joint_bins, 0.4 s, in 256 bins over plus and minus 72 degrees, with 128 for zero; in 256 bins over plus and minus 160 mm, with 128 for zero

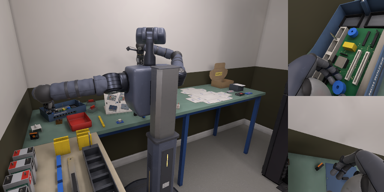R joints 112 37 -85 100 73 -104 85, 560 -180 329, 0 1 -100, 88 -47 0, 29, tips 15 25 124, 24 69 125, 7 69 125, -10 40 66, -21 39 60. L joints 61 80 -72 75 106 -45 -30, 532 557 41, -1 0 -100, -96 27 1, 26, tips 15 -26 124, 24 -68 125, 5 -67 125, -10 -41 57, -22 -41 52. Torso joints 692. Base. Camera -792 479 547, 84 -44 -31, -46 -89 1

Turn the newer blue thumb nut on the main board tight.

128 128 128 128 128 128 128 78 128 128 128 128 128 128 128 128 128 128 128 128 128 128 128 129 131 124 149 65 128 229 75 128 128 128 128 128 128 129 127 128 128 128 133 128 129 131 128 128 128 128
